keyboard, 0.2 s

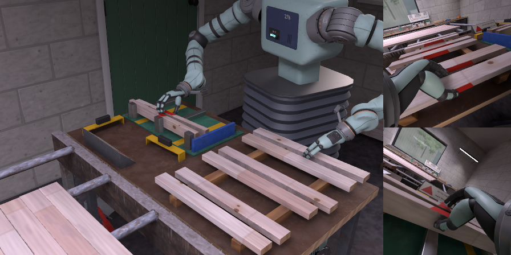R -90 638 1394, -27 79 -55, -72 -55 -43, 49, tips 12 8 104, 17 70 105, 3 70 106. L 399 662 1135, -42 83 37, 71 5 70, 36, tips 13 -16 104, 17 -64 105, 3 -64 105. Base. Camera 705, 0 45 89, 100 -1 0

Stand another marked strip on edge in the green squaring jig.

R> a4 f1 s9 x1 L> d1 r10 x15
